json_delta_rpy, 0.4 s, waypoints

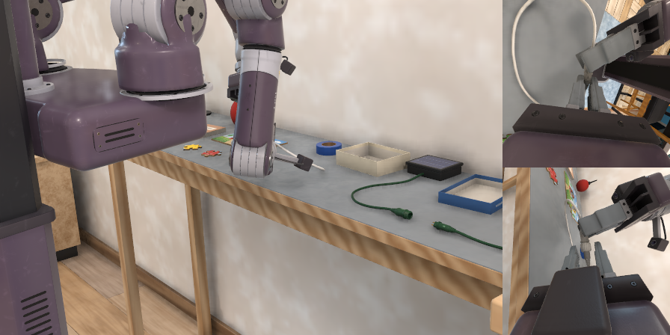R 429 -21 77, 79 60 -13, 17 0 99, 32. L 428 22 85, -37 -27 -89, -92 1 38, 12. Base. Camera -501 -925 413, 67 68 -29, 70 -71 -6

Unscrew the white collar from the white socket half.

{"right": {"position": {"x": 0.9, "y": 0.5, "z": -0.8}, "rotation": {"roll": 0.2, "pitch": 7.1, "yaw": 0.1}}, "left": {"position": {"x": 0.1, "y": 0.0, "z": 0.3}, "rotation": {"roll": 0.0, "pitch": -2.6, "yaw": 0.0}, "grip": 0.00}, "base": {"forward": -0.1, "left": 0.1, "turn_left": 0.0}}
